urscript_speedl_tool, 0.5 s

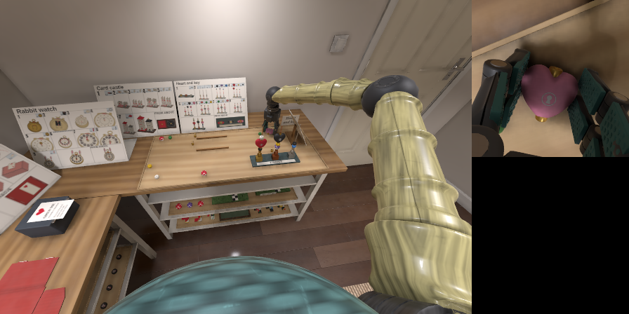R 211 620 859, 7 99 12, 86 0 -50, 52. Base. Head -7 45. Camera 651, 0 71 71, 100 0 0

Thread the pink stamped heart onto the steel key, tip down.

speedl(in_tool([0.005, 0.003, -0.104, 0.04, 0.28, -0.12]), a=5)
rq_move(151)
set_base([0.000, 0.000, 0.000])
set_head([0.00, 0.00])
